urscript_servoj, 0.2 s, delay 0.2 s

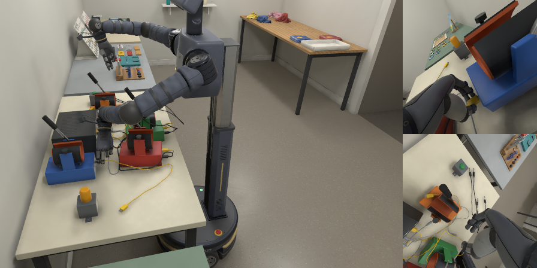R joints 85 70 -76 95 -81 113 -64, 439 -372 1134, -24 63 -74, -14 -77 -62, 28, tips 15 25 124, 24 68 126, 6 68 125, -10 40 66, -22 39 60. L joints 65 12 -103 75 -129 101 -18, 518 115 843, 11 -1 -99, -4 -100 0, 12, tips 15 -33 124, 24 -61 125, 6 -60 125, -10 -43 56, -22 -42 51. Torso joints 799. Base. Camera 396 1354 1711, -24 -82 -52, -96 26 4
servoj([1.4866, 1.2151, -1.3223, 1.6633, -1.4195, 1.9729, -1.1197]) # right
rq_move(181) # right
set_thumb([0.015, 0.025, 0.124]) # right
set_index([0.024, 0.068, 0.126]) # right
set_middle([0.006, 0.068, 0.125]) # right
set_ring([-0.010, 0.040, 0.066]) # right
set_little([-0.022, 0.039, 0.060]) # right
servoj([1.1390, 0.2067, -1.7932, 1.3149, -2.2477, 1.7558, -0.3129]) # left
rq_move(223) # left
set_thumb([0.015, -0.033, 0.124]) # left
set_index([0.024, -0.061, 0.125]) # left
set_middle([0.006, -0.060, 0.125]) # left
set_ring([-0.010, -0.043, 0.056]) # left
set_little([-0.022, -0.042, 0.051]) # left
set_torso([0.799])
set_base([0.000, 0.000, 0.0000])

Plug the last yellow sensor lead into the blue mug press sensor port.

servoj([1.4855, 1.2094, -1.3240, 1.6524, -1.4224, 1.9727, -1.1255]) # right
set_thumb([0.015, 0.025, 0.125]) # right
set_ring([-0.010, 0.040, 0.067]) # right
set_little([-0.021, 0.039, 0.060]) # right
servoj([1.1465, 0.1770, -1.7898, 1.2430, -2.2499, 1.7316, -0.3508]) # left
rq_move(255) # left
set_thumb([0.019, -0.062, 0.111]) # left
set_index([0.022, -0.046, 0.120]) # left
set_middle([0.005, -0.045, 0.117]) # left
set_base([0.000, 0.000, -0.0005])
